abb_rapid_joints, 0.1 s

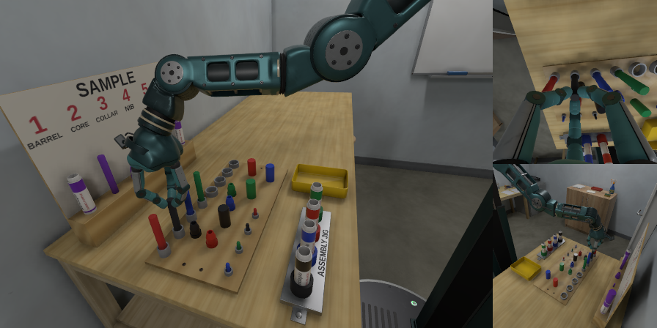R joints -19 40 51 26 -59 137, 599 224 107, 0 0 -100, -57 -82 0, 11, tips 0 -14 152, 12 7 153, -12 7 152. Torso joints 805. Base. Camera 289 520 406, 35 -79 -50, -93 -36 -6
MoveAbsJ [-19.1,39.6,51.2,26.0,-59.4,136.8], vmax, fine, tool0;
g_MoveTo 10.7;
Set_thumb [0.0,-13.6,152.0];
Set_index [11.9,6.8,152.6];
Set_middle [-11.8,6.8,151.7];
Set_torso [804.9];
Set_base [0.0,0.0,0.0];

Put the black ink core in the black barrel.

MoveAbsJ [-19.1,39.4,52.8,25.6,-60.8,137.6], vmax, fine, tool0;
g_MoveTo 0.0;
Set_thumb [0.0,-4.9,147.9];
Set_index [-1.0,-0.5,145.2];
Set_middle [-1.4,1.1,145.9];
Set_base [0.1,0.0,0.0];
